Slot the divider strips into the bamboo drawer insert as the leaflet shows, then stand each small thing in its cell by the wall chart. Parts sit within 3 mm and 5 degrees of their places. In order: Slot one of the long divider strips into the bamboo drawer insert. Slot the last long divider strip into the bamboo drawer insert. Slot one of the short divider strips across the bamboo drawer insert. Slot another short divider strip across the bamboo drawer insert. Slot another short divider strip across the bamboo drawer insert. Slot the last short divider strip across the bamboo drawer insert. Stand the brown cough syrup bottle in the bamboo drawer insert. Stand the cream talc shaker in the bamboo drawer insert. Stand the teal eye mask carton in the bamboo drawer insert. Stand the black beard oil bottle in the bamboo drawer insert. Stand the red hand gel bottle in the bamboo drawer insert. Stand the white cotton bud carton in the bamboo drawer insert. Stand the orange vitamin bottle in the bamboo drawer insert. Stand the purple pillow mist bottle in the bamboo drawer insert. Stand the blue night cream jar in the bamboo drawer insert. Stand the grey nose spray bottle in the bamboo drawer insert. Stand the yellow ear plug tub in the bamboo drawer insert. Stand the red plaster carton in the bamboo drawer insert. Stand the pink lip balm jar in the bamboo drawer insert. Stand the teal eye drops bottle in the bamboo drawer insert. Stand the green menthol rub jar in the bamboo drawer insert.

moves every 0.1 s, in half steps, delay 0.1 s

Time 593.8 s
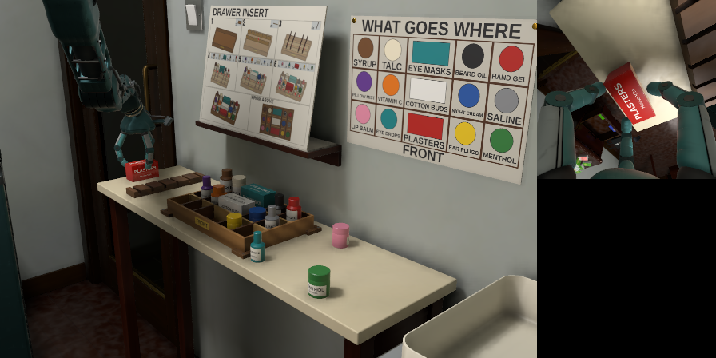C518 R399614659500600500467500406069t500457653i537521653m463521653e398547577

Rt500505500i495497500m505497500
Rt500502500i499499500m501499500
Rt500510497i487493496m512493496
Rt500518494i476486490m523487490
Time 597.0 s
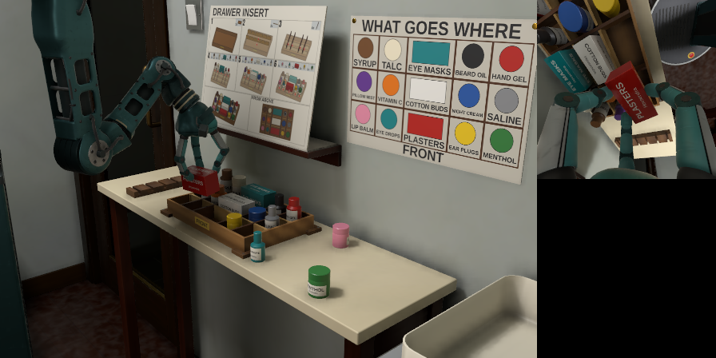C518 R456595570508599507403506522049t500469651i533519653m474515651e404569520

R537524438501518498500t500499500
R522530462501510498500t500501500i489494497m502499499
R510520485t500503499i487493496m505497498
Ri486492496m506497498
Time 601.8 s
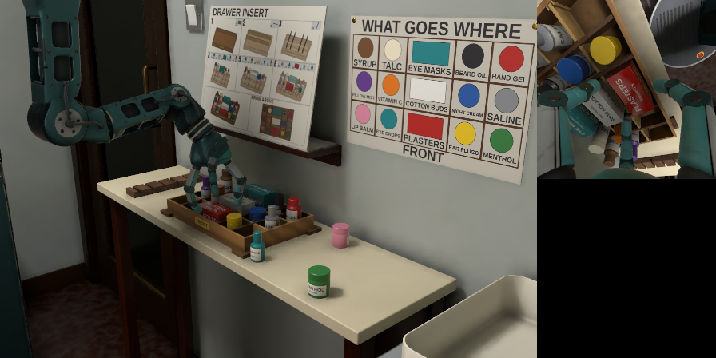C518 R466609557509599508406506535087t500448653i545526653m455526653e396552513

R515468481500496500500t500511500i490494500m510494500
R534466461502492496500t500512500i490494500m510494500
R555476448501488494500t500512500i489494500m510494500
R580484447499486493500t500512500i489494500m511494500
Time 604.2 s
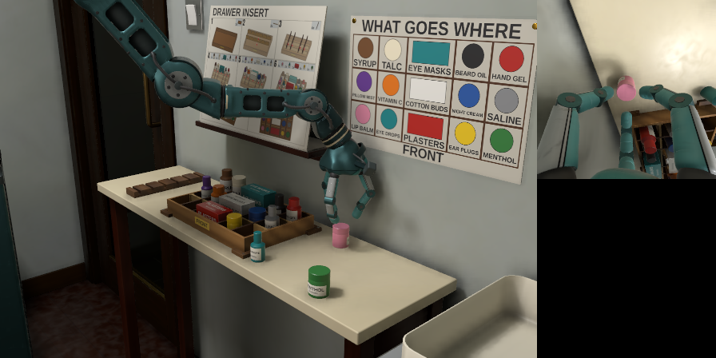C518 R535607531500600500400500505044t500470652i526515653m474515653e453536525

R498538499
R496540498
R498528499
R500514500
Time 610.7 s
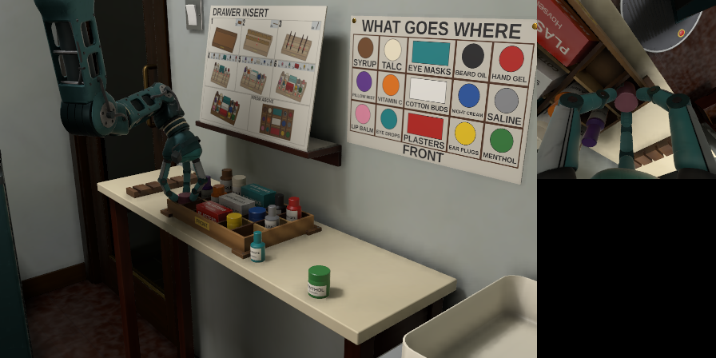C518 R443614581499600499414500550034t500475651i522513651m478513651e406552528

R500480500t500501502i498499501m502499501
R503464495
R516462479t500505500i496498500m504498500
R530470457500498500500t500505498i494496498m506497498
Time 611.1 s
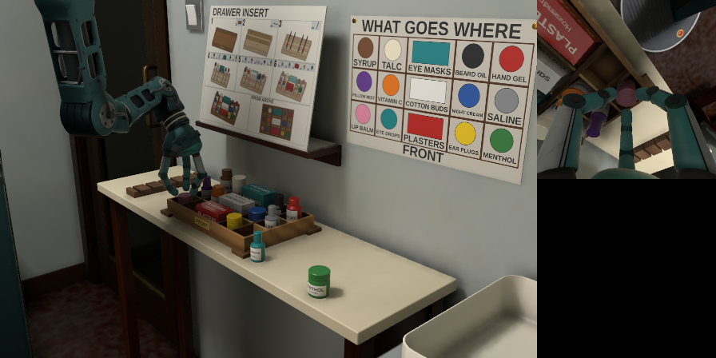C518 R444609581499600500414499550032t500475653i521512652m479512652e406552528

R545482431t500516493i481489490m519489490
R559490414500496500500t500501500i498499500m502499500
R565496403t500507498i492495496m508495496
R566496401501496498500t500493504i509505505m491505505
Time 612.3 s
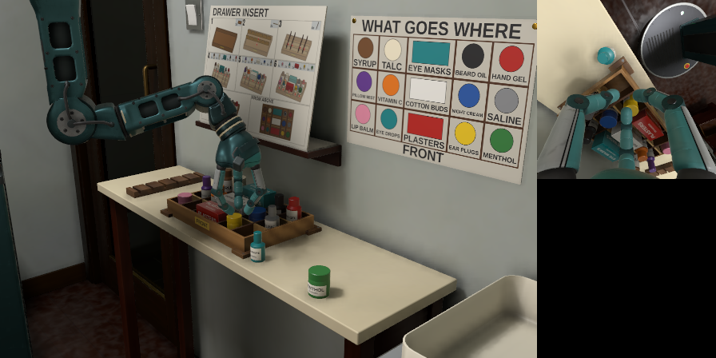C518 R482602526499600501410499544025t500479653i517510652m482510652e401553519

R544504437498498499500
R528514460499498497500
R512514481
hold
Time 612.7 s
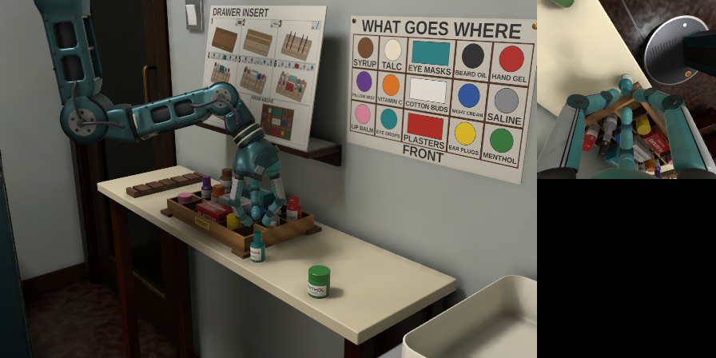C518 R490604514499600501409499542025t500479653i517510652m482510652e408553520

hold
hold
hold
R501520503
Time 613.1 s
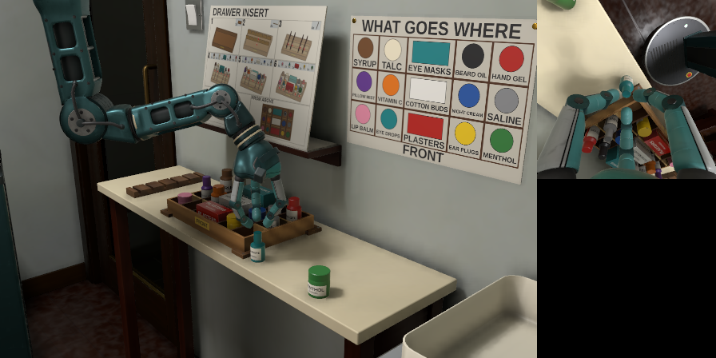C518 R490604514500600500409500542025t500479653i517510652m482510652e409553519

R499538506
R497542505
R499530502
R500516500
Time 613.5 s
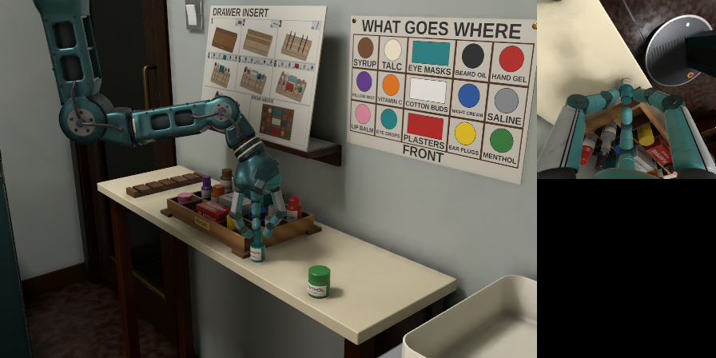C518 R490611515500600500409499542025t500479653i517510652m482510652e408553520

hold
hold
Rt500503500i498499500m502499500
Rt500505500i496498500m504498500
Rt500505500
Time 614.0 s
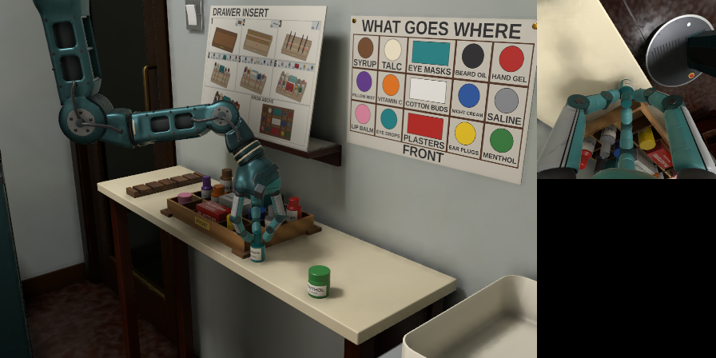C518 R490612515500600500409500542024t500479653i517510652m482510652e408553520

Rt500505500i496498500m504498500
Rt500504500i496498500m504498500
Rt500505498i495497498m505497498
Rt500510494i487492492m513493492
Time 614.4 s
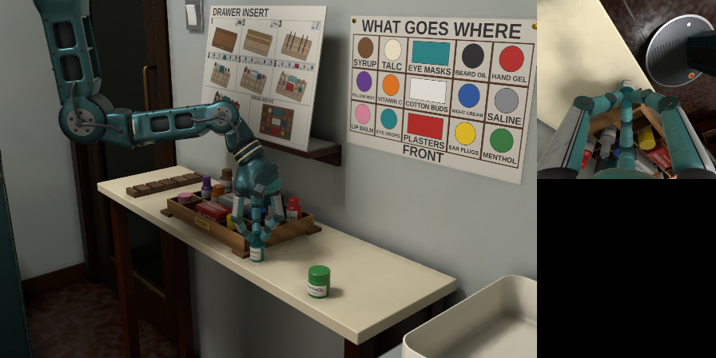C518 R490612515500600500409500542014t500485653i513508653m487508653e408553520

Rt500512493i484491490m515491490
R500496500t500510494i486492491m513493492
R502478501t500511495
R501458503501500498500t500512494i485491490m514492491
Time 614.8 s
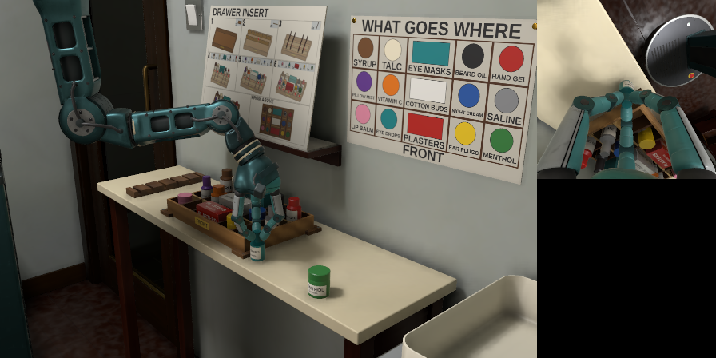C518 R490612515500600500409500542011t500486652i512507652m488507651e408553520

R500440513503502495500t500513493i483490489m516491490
R495436527507504490500
R484444543508506489500t500514492i482489488m517490489
R470460557507508490500t500516491i479488486m520489487
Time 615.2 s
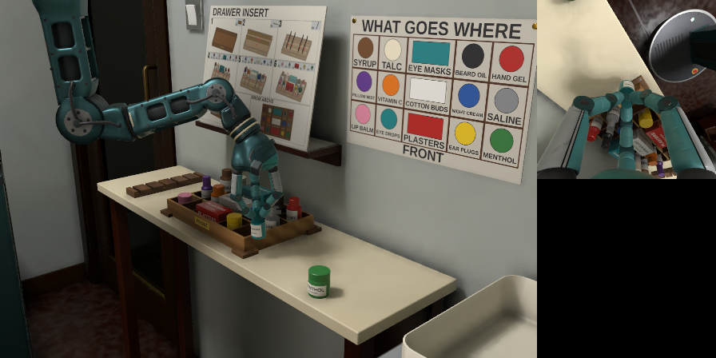C518 R490599518505600504410503544011t500487651i512507651m488507651e406553520

R452474570504506497500t500517491i478487485m520488486
R437484577501504503500m521488486
R432494582499502506500
R434500587496502507500
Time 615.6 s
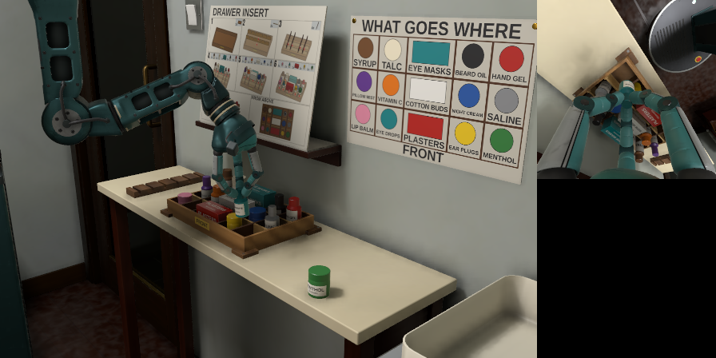C518 R479594533508600505412504548010t500487651i512507651m488507651e399553518

R436504591494500506500
R442504594494498506500
R443504594496496507500
R443502594498496508500t500516491i479487485m520489487
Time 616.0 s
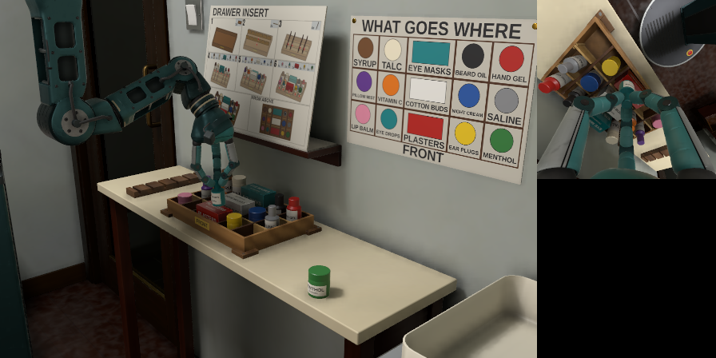C518 R466594552504600501412503547010t500487651i512507651m488507651e399553516

R444504586499494506500
R448508577499494506500
R462516555500494504500
R478522534
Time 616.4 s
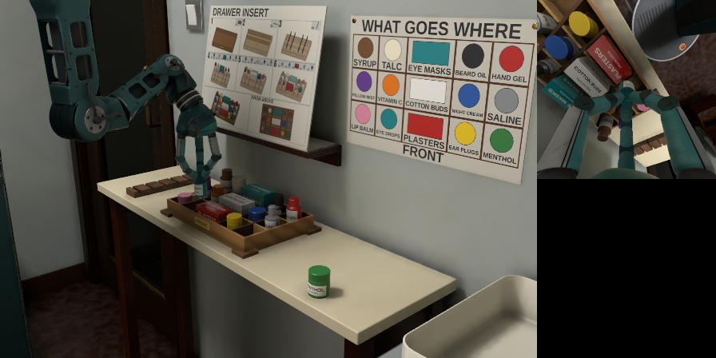C518 R454596568501600499410501544010t500487651i512507651m488507651e404553520

R490518515501498503500
R497508505
hold
R500500500502500501500
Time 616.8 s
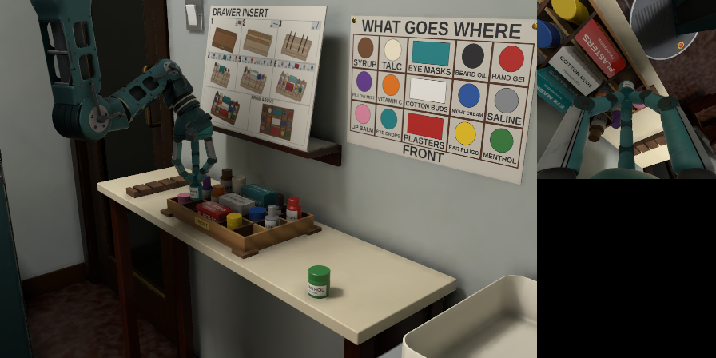C518 R452598571500600499410500543010t500487651i512507651m488507651e405553522

hold
hold
hold
R500520500499500502500
R500540500
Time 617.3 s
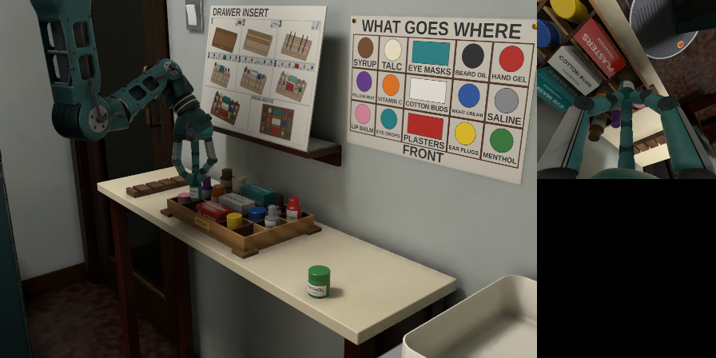C518 R452598571500600500410500543010t500487651i512507651m488507651e405553522

R500550500499500502500
R500548500
R500538500
R500524500
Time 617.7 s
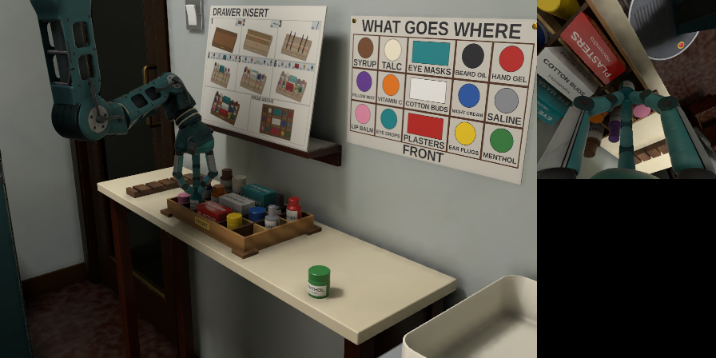C518 R452608571498600499410499543010t500487651i512507651m488507651e404553522

R500510500
hold
R500500500
hold
Rt500512494i483490490m516491491
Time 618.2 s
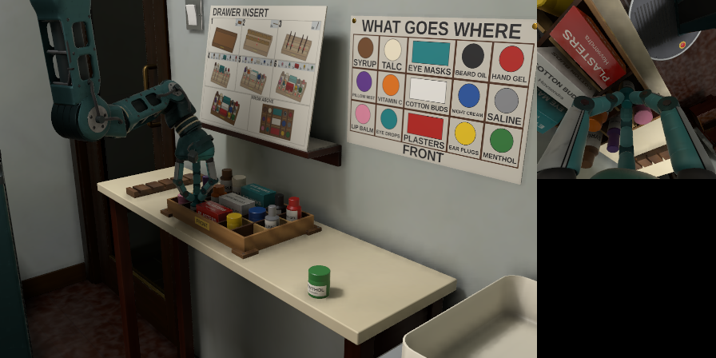C518 R452611571499600500410499543010t500487651i512507651m488507651e404553522

Rt500504498i494496497m506497497
Rt500499500i501500500m499500500
Rt500499500
Rt500498500i501501500m499501500
Rm499501500
Ri501501499
hold
R500496500t500499500i501501500m499501500
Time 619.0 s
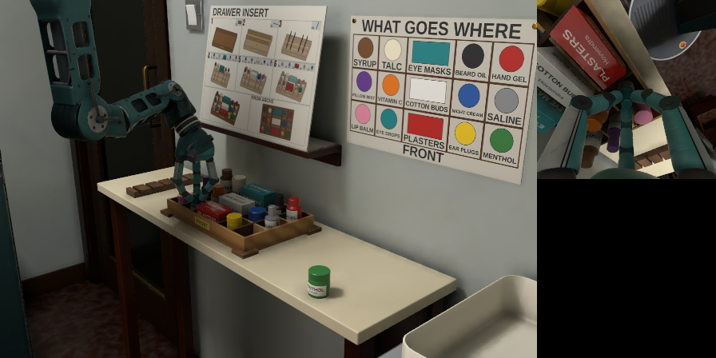C518 R452611571499600500410499543016t500484652i514508652m486508652e404553522

R501480498t500492500i507504501m493504500
R503464495t500485500i512507501m488507500
R512462481t500486501i512507501m488507501
R523472465m491505501
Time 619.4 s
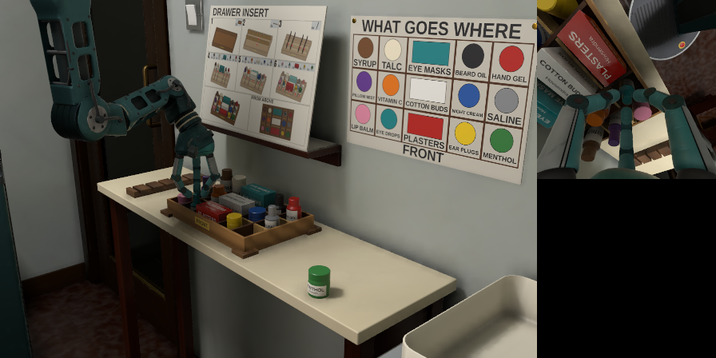C518 R452607571499600500410499543029t500477652i520511652m481511652e404553521

R541484440500502500500t500496500
R556494419498504499500i502501500
R565500407498504499500t500499500
R565502407498504499500
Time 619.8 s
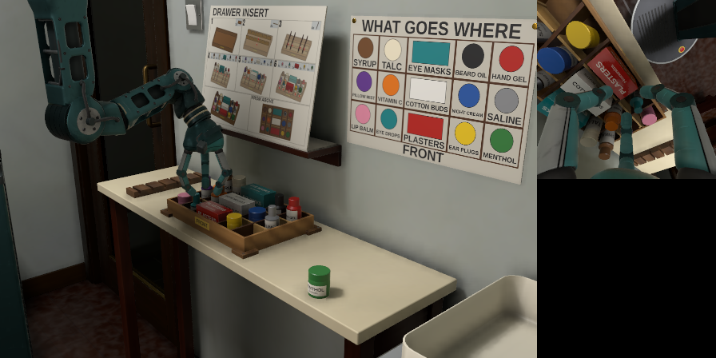C518 R460603560498600500410499544048t500468652i528516653m472516652e402553518

R566504406499504497500
R567504407499504497500
R567504407499504497500
R567502407
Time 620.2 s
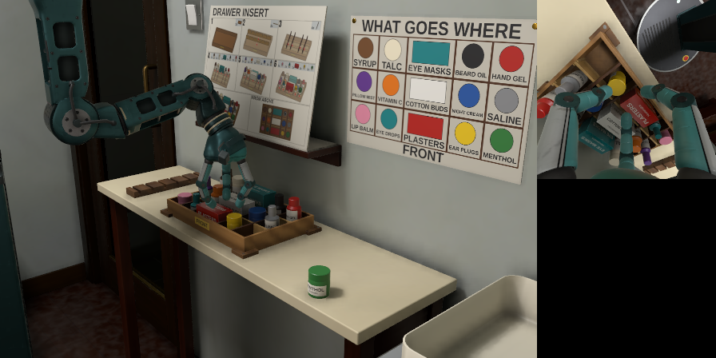C518 R474604540498600500412499547049t500467653i528516652m472516652e401553518

R566502406499504497500
R566500406
R567500407498504499500
R567498407498504499500
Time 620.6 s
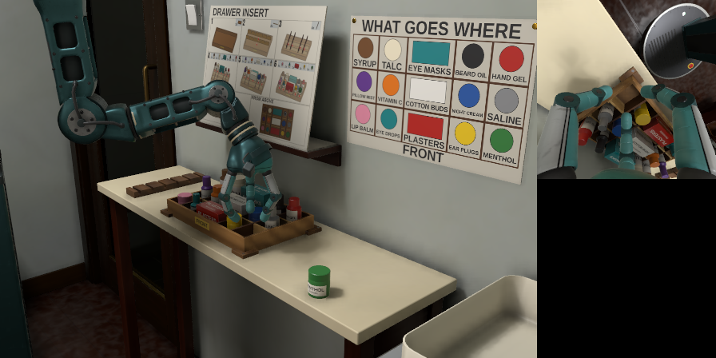C518 R488604521499600500413499549049t500467653i528516652m472516652e408553520

R567498407
R567498407499504497500
R567496407
R565496407498504499500
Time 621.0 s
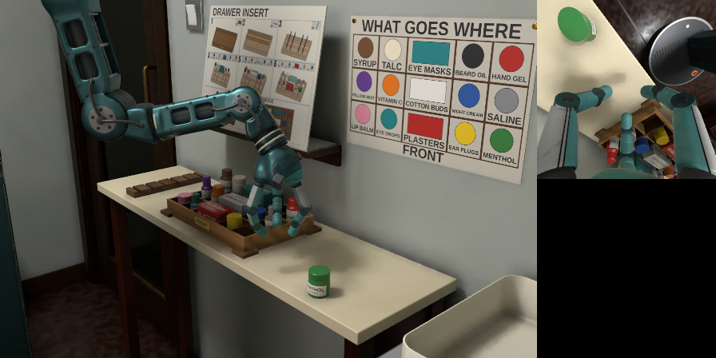C518 R502604502499600500414499551049t500467653i528516652m472516652e422551517

R563500411498504499500
R558506420
R543514439499502497500
R527520462
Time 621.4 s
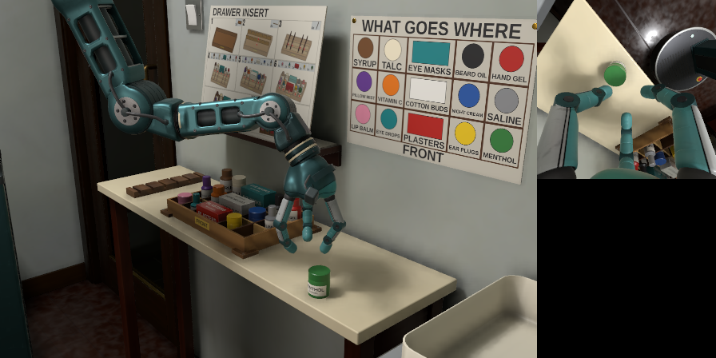C518 R515604483499600500415499553049t500467653i528516652m472516652e437545510

R510516485
R502504496
hold
hold
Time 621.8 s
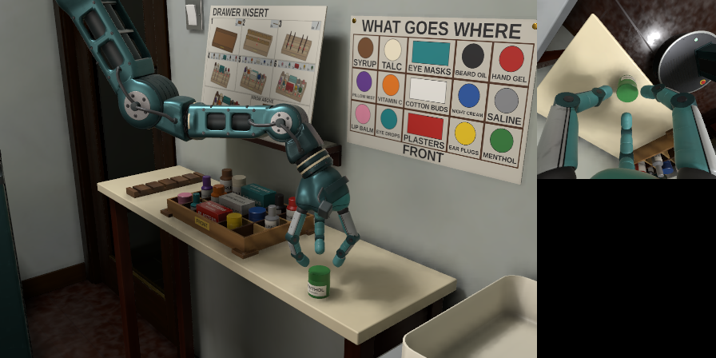C518 R519607478500600500416500554049t500467653i528516652m472516652e441543507

hold
hold
R499520502
R499538502
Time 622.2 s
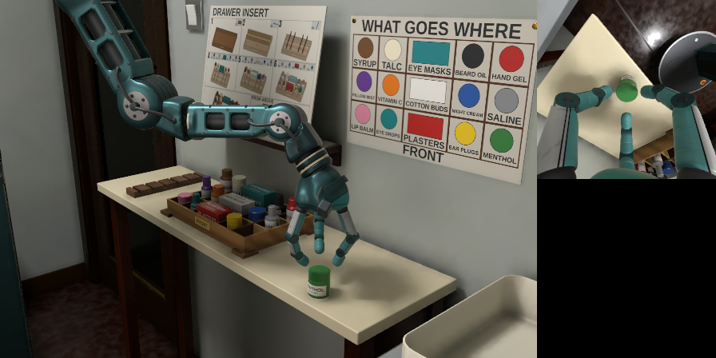C518 R519607478500600500416500554049t500467653i528516652m472516652e441543508

R499540502
R499528502
R500516500500500500500
hold
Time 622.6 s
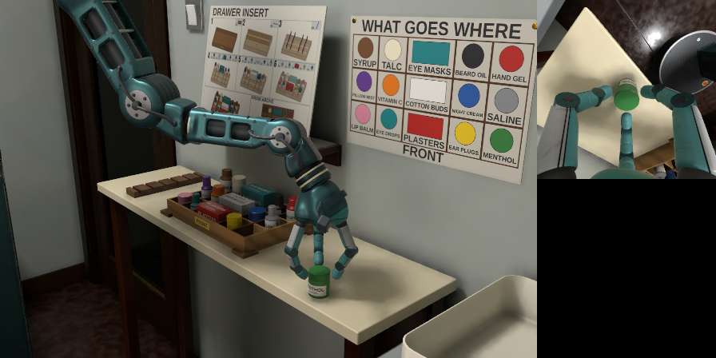C518 R519614479500600500416500553049t500467653i528516652m472516652e442543507

hold
Rt500503500i498499500m502499500
Rt500505500i496498500m504498500
Rt500505500
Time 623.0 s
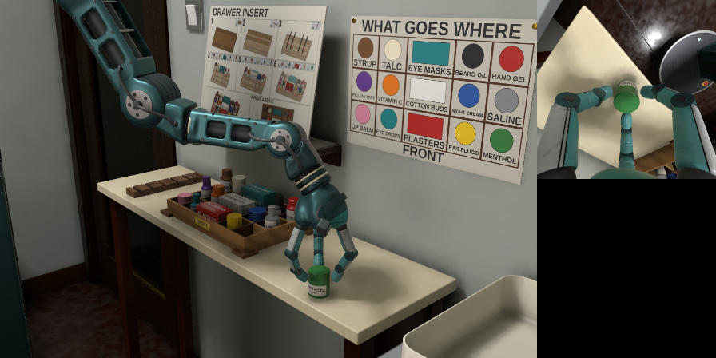C518 R519615479500600500416500554047t500469653i528516652m473516652e442542507

Rt500505500i496498500m504498500
Rt500501500i499499500m501500500
Rt500506498i492495497m508495497
Rt500512495i485491493m515491493
Rt500513495i485491493m516491493
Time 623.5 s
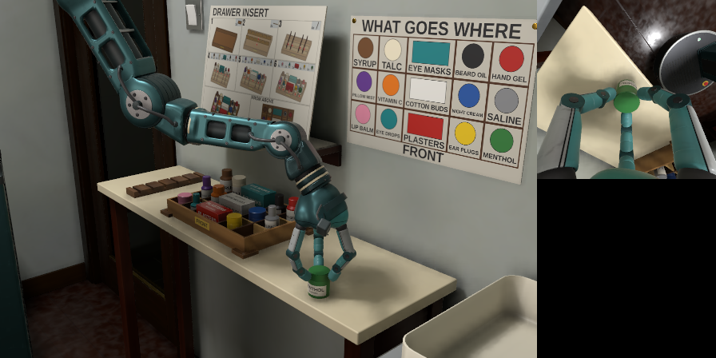C518 R519615479500600500416500554035t500474652i522513652m477513652e442542507

R500496500
R499482502
R495468509
R485466524
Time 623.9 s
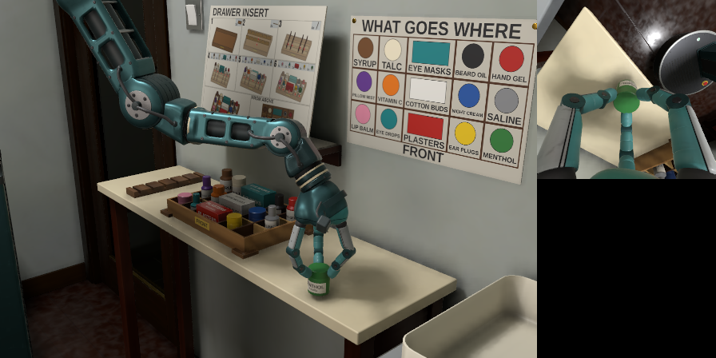C518 R518612479500600500416500554033t500475652i522513651m478512651e442543507

R472472544
R458478566
R450484582500498500500
R444486588
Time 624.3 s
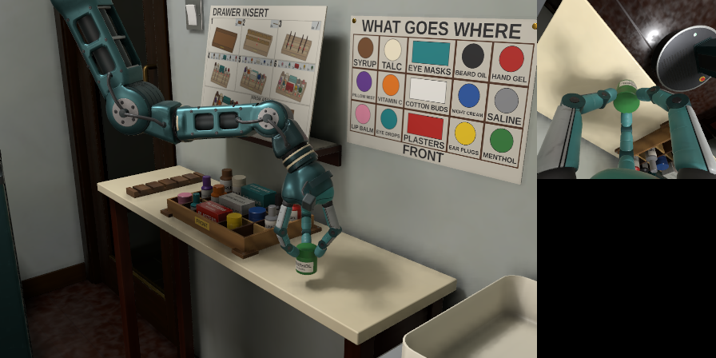C518 R512607489500600500415500553033t500475652i522513651m478512651e434547512

R443486590
R444484588501498503500
R446482589
R446480589502498501500
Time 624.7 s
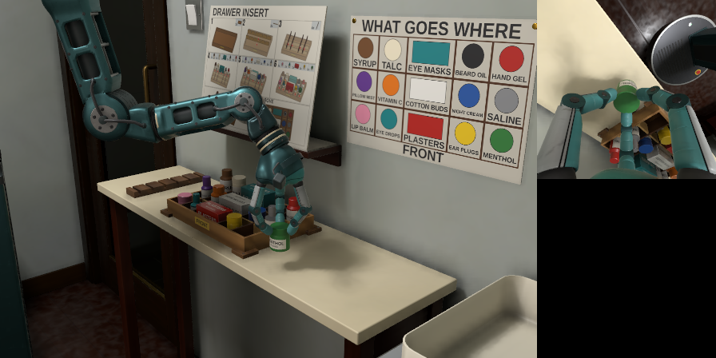C518 R500604508500600499415500552033t500475652i522513651m478512651e420551518

R447480587502498501500
R450482582502498501500
R457486572
R468500551
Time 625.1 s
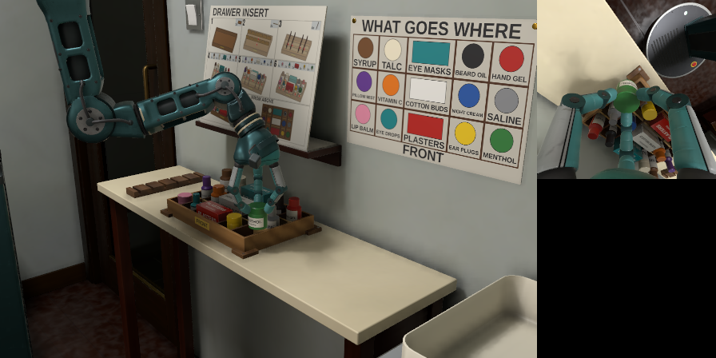C518 R489600525500600500414501551033t500475652i522513651m478512651e410552521

R481512531
R493514514
R500506504502498501500
R500500500
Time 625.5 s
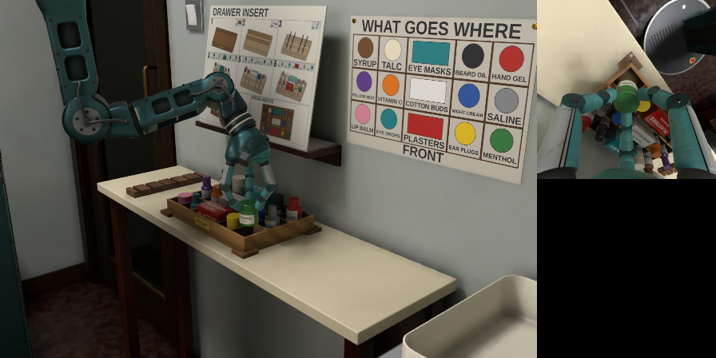C518 R485601531500600500414500551033t500475652i522513651m478512651e407553521

R500498500
hold
hold
R500520500499500502500
R498540499498500504500
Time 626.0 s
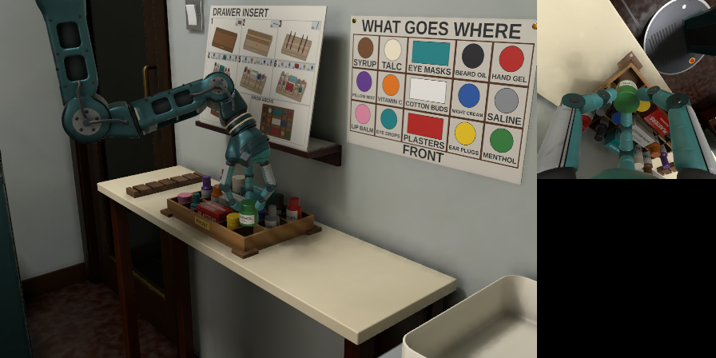C518 R485601531500600500414500550033t500475652i522513651m478512651e407553521

R498552499
R500550500
R500538500
R500524500
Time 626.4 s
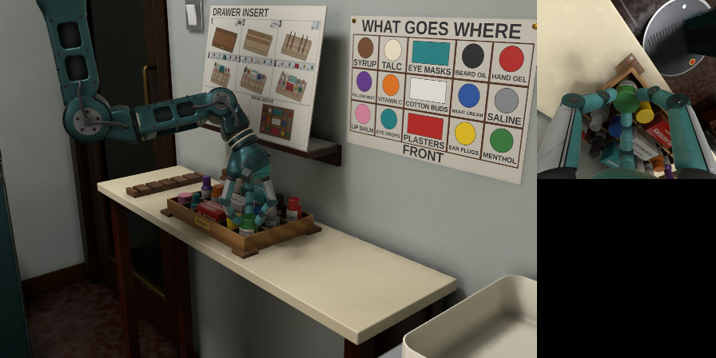C518 R485609531498600500414498550033t500475652i522513651m478512651e408553521

R500510500
hold
Rt500512496i486491494m515491494
hold
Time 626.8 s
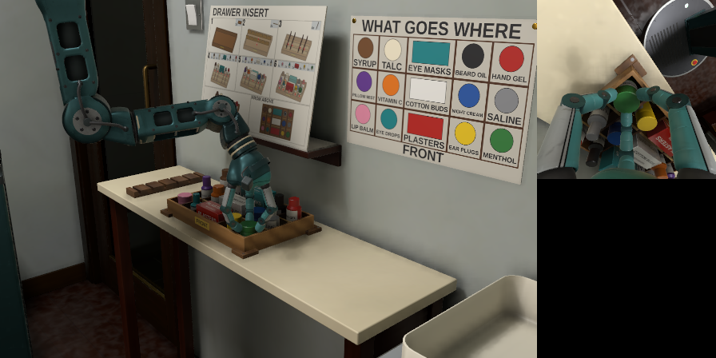C518 R485613531499600500414499550033t500476652i522513651m478512651e408553521

Rt500509496i489493495m511493495
Rt500503499i496498499m504498498
Rt500499500i501500500m500500499
Rt500499500i501501500m499501500
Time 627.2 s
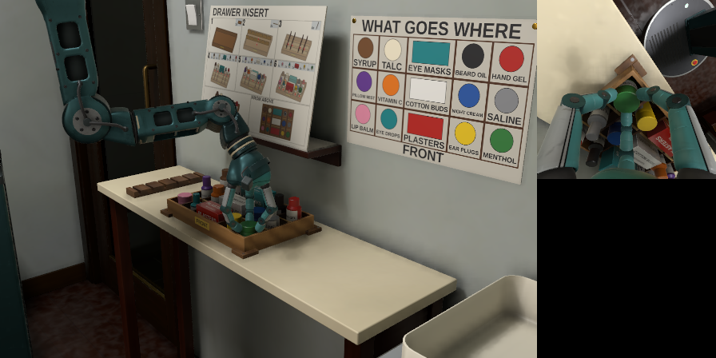C518 R485613531499600499414499550034t500475651i522513652m478513652e408553521

Rt500498500i501501500m499501500
Rt500497500i502501499m498501499
Rt500496500
Rt500495501m498501500
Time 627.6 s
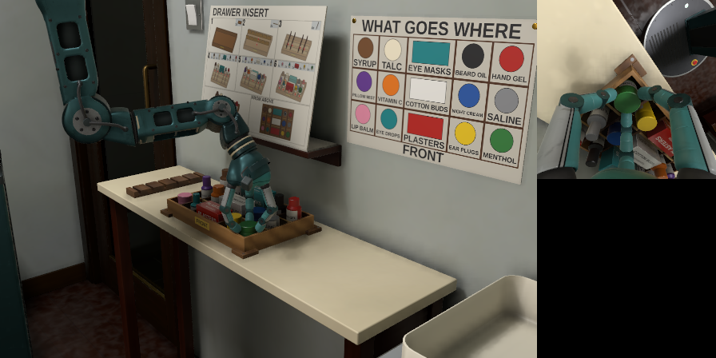C518 R485614531499600499414499550037t500475651i524514652m476514652e408553521

R500500500t500494501i502501500
R500482500t500486502i507504501m493504501
R499466497t500482502i509505501m491505501
R500462487501500498500t500489501
